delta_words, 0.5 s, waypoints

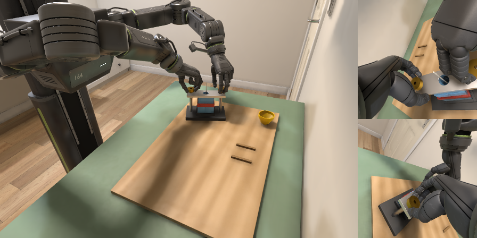R 29 357 712, 9 99 5, 94 -10 33, 17, tips 12 25 104, 20 57 105, 4 54 104, -9 36 47, -18 35 43. L 130 355 712, 0 100 0, -33 0 94, 39, tips 13 -14 104, 20 -64 105, 5 -67 106, -9 -34 56, -18 -33 50. Base. Camera 1261, -2 57 82, 100 4 0

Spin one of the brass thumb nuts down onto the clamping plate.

R down 3 tipaway 0 close 15t504526489i498484495m500490496r500499500l501499501 L left 12 down 1 away 30 tipaway 0 close 2t500500500i500500500m499505499r500500500l500500499 B500500500
